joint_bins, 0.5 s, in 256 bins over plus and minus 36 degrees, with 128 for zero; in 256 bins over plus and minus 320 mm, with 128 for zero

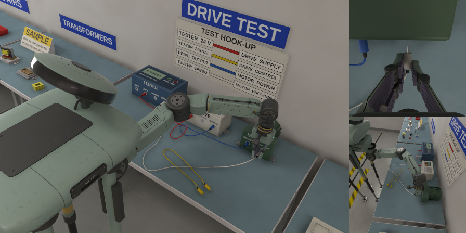R joints 7 107 93 62 -104 -95 -68, 731 -399 64, 4 0 -100, -2 -100 0, 12. Torso joints 580. Base. Camera -371 -671 1053, 67 44 -60, 58 -81 5

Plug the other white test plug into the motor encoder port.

132 126 129 116 131 127 134 0 128 128 128 128
